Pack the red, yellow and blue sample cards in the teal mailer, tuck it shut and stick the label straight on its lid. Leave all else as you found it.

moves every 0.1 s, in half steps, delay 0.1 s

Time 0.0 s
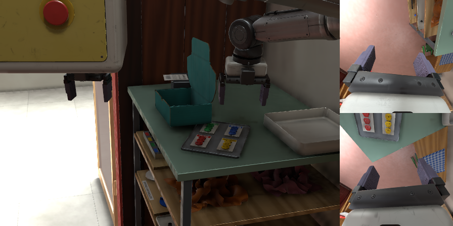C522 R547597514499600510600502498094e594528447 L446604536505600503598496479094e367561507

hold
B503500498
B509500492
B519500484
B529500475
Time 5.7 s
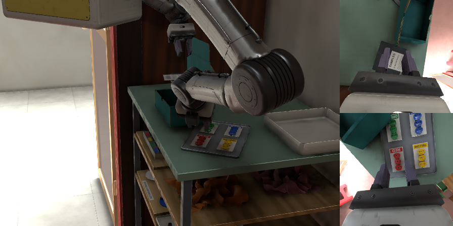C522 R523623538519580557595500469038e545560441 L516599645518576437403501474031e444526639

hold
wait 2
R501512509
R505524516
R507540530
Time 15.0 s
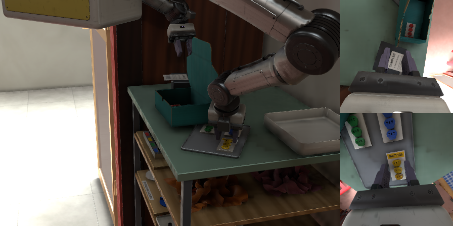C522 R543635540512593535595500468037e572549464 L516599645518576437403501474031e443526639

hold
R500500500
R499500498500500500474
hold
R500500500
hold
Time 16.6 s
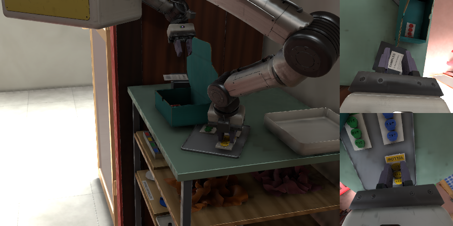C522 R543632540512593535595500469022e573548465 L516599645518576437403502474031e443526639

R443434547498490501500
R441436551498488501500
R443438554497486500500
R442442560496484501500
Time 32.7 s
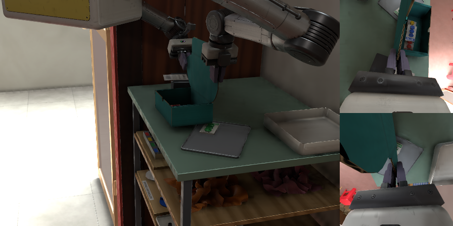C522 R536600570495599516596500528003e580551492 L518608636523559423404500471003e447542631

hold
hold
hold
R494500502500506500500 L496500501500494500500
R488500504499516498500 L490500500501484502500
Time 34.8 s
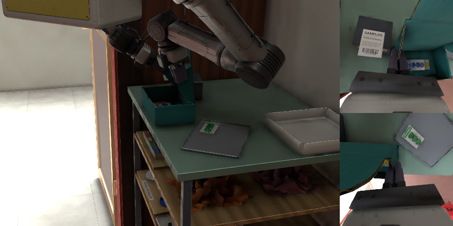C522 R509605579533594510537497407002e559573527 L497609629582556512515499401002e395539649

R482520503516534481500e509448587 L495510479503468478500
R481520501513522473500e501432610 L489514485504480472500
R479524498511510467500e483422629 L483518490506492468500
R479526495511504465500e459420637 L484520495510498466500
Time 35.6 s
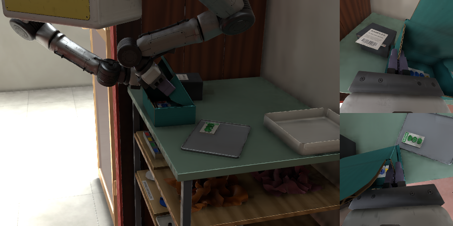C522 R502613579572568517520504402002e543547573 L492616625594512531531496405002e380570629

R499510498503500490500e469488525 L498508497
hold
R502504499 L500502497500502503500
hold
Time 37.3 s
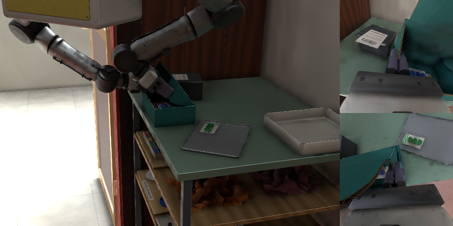C522 R501614579574565518520504402008e539546577 L491617625595509530531496405002e379571628

hold
hold
hold
R492496499500500497500e487496509
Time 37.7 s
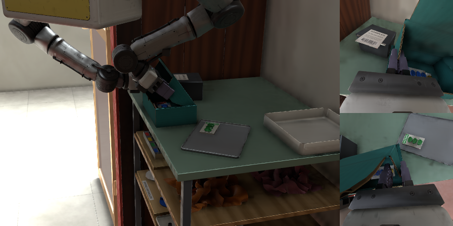C522 R501614579574565518520504402022e539546577 L491617625595509530530496405002e379571628

R480488497500502497540e474486522 L500502500497498500500
R467470499497500500540e467474529 L500502503496498501500
R458452501492496503540e466458535 L500502503496500501500
R457436509481486509540e461420546 L500502503
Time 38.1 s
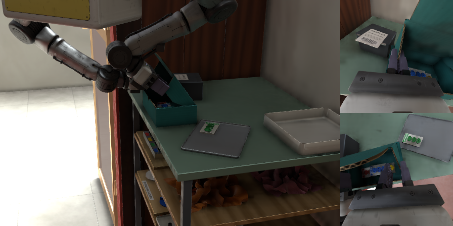C522 R495608578574565517521502402028e533540582 L492617625595510530531494405002e379571628

R461420518469474512540e465378550 L500502503497500500500
R469414522463466514540e473354542
R477420522460464517537e500378517
R481432521461462518500
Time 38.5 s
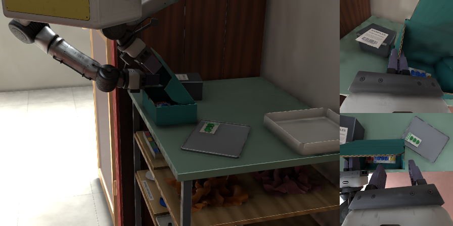C522 R488590583562577515544481412064e528513590 L491617625595510530531493405002e379571628

R487444519464460519500
R495456521467456519500
R501466522469454518500
R508478521471454518500e558486470
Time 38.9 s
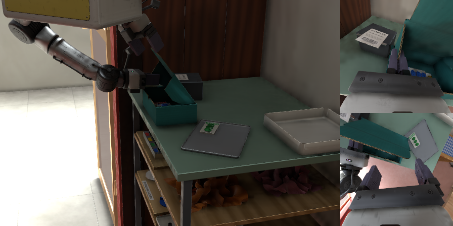C522 R486580587547588511572469438083e537501587 L491617625595510530531493405002e379571628

R515488521473454520500
R524496522475452520500
R529504523478452521500
R537512527479450523500
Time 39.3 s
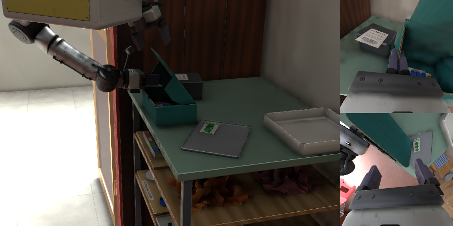C522 R491579592529595507593474473083e551500579 L491617625595510530531493405002e379571628

R546520529482450523500
R554526530485450521500
R561532532487448522500
R543534525491458521500
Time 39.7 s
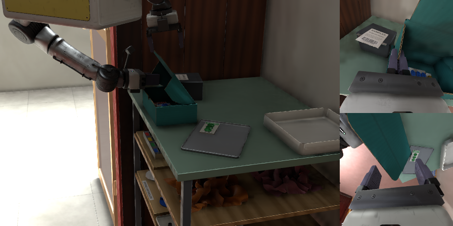C522 R502584599511599502599489513083e564502567 L491617625595510530531493405002e379571628

R513534511496476518500
R487538499497490512500
R476544498498496511500
R478550497498500511500 L496500498
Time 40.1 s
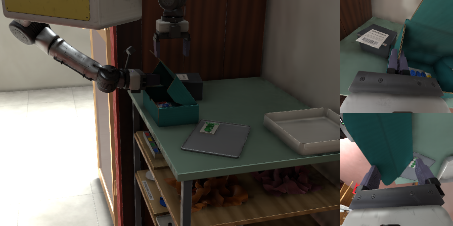C522 R501591599496600499597504525084e567509565 L492617625594509531532495405002e380571628

R483552497497502512500
R490554500498502514500e501542494
R496554501498502514500e503542490
R503550500496500518500e505540486
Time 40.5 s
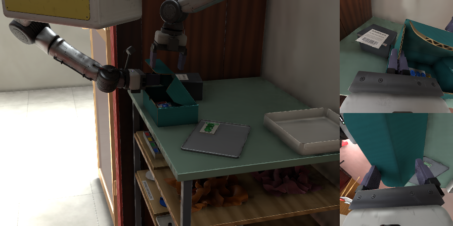C522 R498602599483599496596517524084e568518563 L492617626594510531532495405002e380571628

R506546501495500521500e510538480
R507538500495500521500e511538477
R506530501494500519500 L498500497497502500518
R502518499497500512500
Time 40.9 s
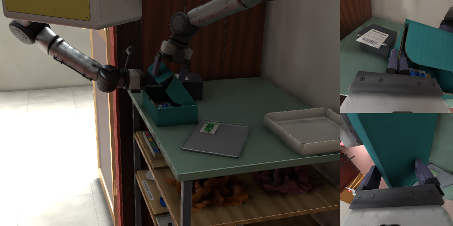C522 R500609600467594492591534523083e570526558 L492617625595509531532495405002e380571628

R500510497498502504500
hold
R498508497
hold
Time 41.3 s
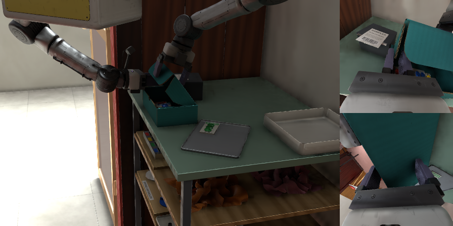C522 R500610600466594492591535523084e570527557 L491617625595510531531494405020e379571628

L500500500
L490498497
L478498494500502500500
L460496492503502500500
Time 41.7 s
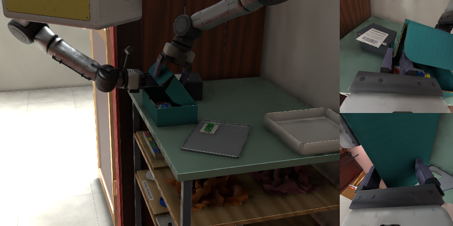C522 R500610600466594492591535523084e570527557 L489617625595510530531494405020e377570628

R498506497500500500488 L445494496504502499500
R498508497500500497500 L435494506
R498512497501500492500 L431494518
R498514497501500487500 L442496522e458468506
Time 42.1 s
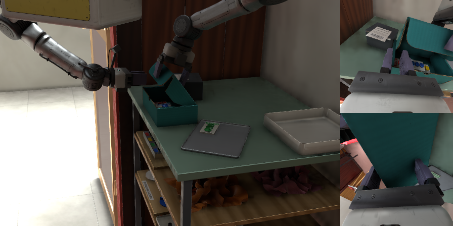C522 R501611600469595493592532523074e570526558 L476615626595509529530495405020e366566628

R496512498502500489500 L459498515
R496510498501500492500 L479498508502500499500
R499508498
hold
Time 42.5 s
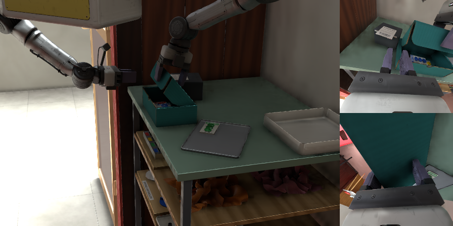C522 R500612600474596494594526524073e568526560 L470615628595508529530496405020e362562629

hold
hold
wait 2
R496506498501500494500 L504500505493502500506
R493510498503498488500 L508500511484502499500
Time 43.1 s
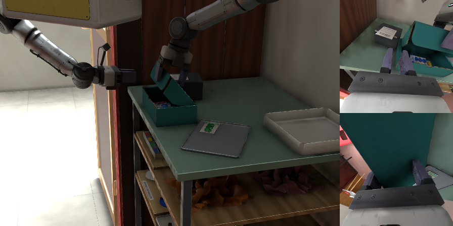C522 R500612600475597494594525524073e568526561 L470615628595509529529494405020e362562629

R490516497505496479500 L514500519472502498500
R488522497506498471500 L520500525460502497500
R486524495508500467500 L525498531453502497500
R486526495508500467500 L526498533449502498500
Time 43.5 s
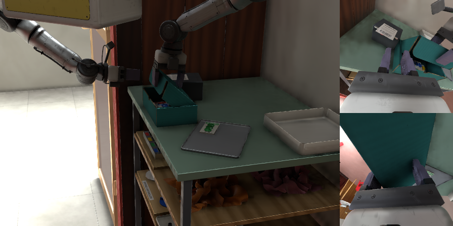C522 R498616599494600499597506526073e562526568 L475615634596514524527468409026e365560632

R489526495508500467500 L526498533446502497500
R490526497508500470500 L525500534447502499500e525480524
R492522496507498475500 L525500534446500500500e529478526
R493518498504498482500 L528500534447498502500
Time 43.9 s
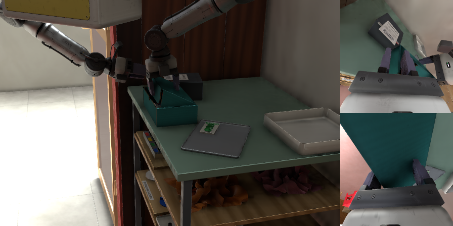C522 R497621599517599504595483525073e552528575 L480615641596521515526434429026e370556637

R493512498500500497500 L525500531450498502500
R493510498497500512509 L522500526455498503500
R489510495493500525500 L517498520467498502500
R486510495491500531515 L509500513478498501500
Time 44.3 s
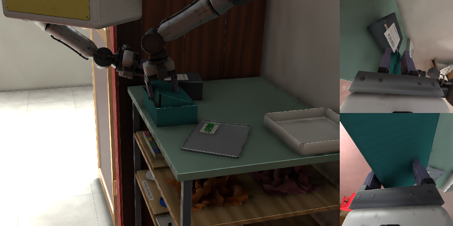C522 R496622599512599503596488525074e553530574 L485614647596527509528416454026e376552641

R485510493492500533500
R484512495492500530516
R489512495493500528500 L500500500498500501500
R495510496494500522500
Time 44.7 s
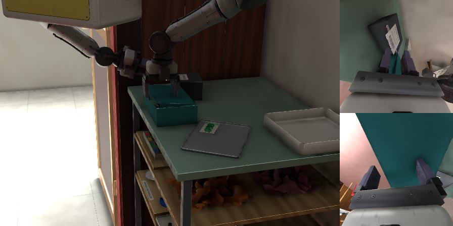C522 R493623598491600498596509526090e558532569 L486615648596528508528414459026e377552641

R496506498495500514500
hold
hold
hold
hold
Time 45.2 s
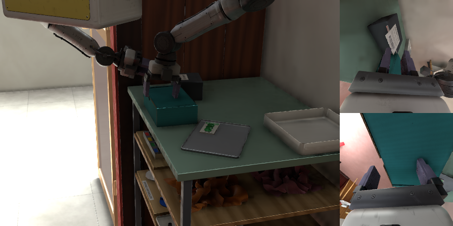C522 R493623598486599496596514526090e560532567 L486615648596528508529414459026e377552642

R496494498 L502504499493498498500
R498480497501500502460 L507508500485496496500
R514466495513506501460 L517514500474494494500
R532460494526512498460 L523518501464492492500
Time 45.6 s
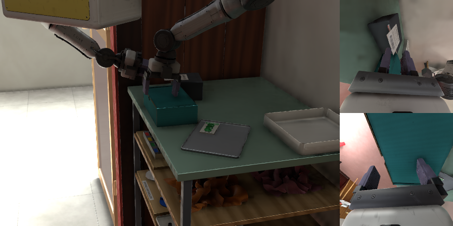C522 R494619598486599501596513525087e562530565 L487616648596526508527409470026e380552642

R549464492539516496460 L526520501460490489500
R553470491548518495460 L523522501463490490500
R553474491548518495460 L526520501470492490500
R550476493544516495460 L530516500480496490500
